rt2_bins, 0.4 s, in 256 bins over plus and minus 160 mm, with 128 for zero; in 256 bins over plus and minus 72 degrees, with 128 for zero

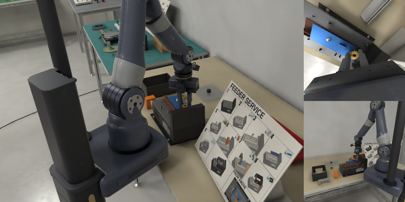R 359 13 976, 0 1 -100, 41 -91 0, 27. Base. Camera -449 -792 1629, 55 69 -48, 75 -66 -10

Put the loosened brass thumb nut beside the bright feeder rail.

0 128 128 128 127 128 219 255 128 128 128
